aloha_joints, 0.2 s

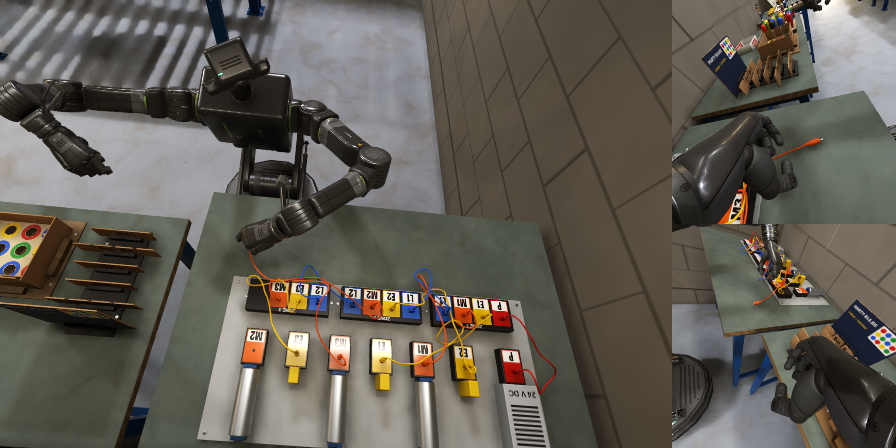R joints 144 79 -85 102 129 -92 -3, 420 -319 985, -19 18 -97, 70 71 0, 12, tips 17 28 106, 17 66 108, 6 43 74, -10 40 66, -21 39 59. L joints 127 40 -88 80 129 -77 -22, 563 119 919, -24 -9 -97, -35 94 0, 12, tips 18 -28 106, 18 -66 108, 6 -43 74, -10 -40 66, -22 -39 60. Torso joints 88. Base. Camera 942 297 1742, -48 4 -88, -7 99 8
[2.211, 0.701, -1.531, 1.397, 2.259, -1.352, -0.383, 0.13, 0.018, -0.028, 0.106, 0.018, -0.066, 0.108, 0.006, -0.043, 0.074, -0.010, -0.040, 0.066, -0.022, -0.039, 0.060, 2.512, 1.377, -1.488, 1.788, 2.244, -1.599, -0.059, 0.12, 0.017, 0.028, 0.106, 0.017, 0.066, 0.108, 0.006, 0.043, 0.074, -0.010, 0.040, 0.066, -0.021, 0.039, 0.059, 0.088, 0.000, 0.000, 0.000]

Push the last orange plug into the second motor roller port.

[2.155, 0.624, -1.544, 1.324, 2.369, -1.414, -0.463, 0.13, 0.017, -0.028, 0.106, 0.017, -0.066, 0.108, 0.006, -0.043, 0.074, -0.010, -0.040, 0.066, -0.021, -0.039, 0.059, 2.515, 1.375, -1.486, 1.786, 2.245, -1.602, -0.058, 0.12, 0.017, 0.027, 0.107, 0.018, 0.067, 0.108, 0.006, 0.043, 0.074, -0.010, 0.040, 0.066, -0.022, 0.039, 0.059, 0.087, 0.000, 0.000, 0.000]
